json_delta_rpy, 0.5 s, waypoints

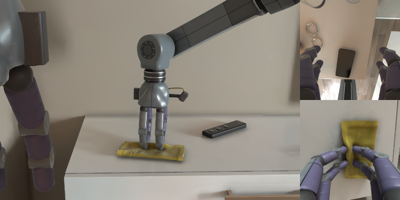R 451 -753 24, 1 5 -100, 19 98 5, 12, tips 22 -16 176, 22 15 176, -22 16 176, -22 -15 176. L 617 -13 276, 0 0 -100, 0 -100 0, 151, tips 22 88 176, 22 -88 176, -22 -88 176, -22 88 176. Camera 513 211 444, -5 -95 -29, -100 5 1

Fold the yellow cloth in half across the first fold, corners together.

{"right": {"position": {"x": 0.4, "y": 3.8, "z": -0.8}, "rotation": {"roll": -0.1, "pitch": 0.0, "yaw": 0.0}, "grip": 0.00, "thumb": {"thumb_x": 0.0, "thumb_y": 7.9, "thumb_z": 0.7}, "index": {"index_x": 0.0, "index_y": -8.8, "index_z": -0.1}, "middle": {"middle_x": 0.0, "middle_y": -9.0, "middle_z": 0.0}, "ring": {"ring_x": 0.0, "ring_y": 8.2, "ring_z": 0.2}}, "left": {"position": {"x": 0.1, "y": 0.1, "z": -0.1}}}
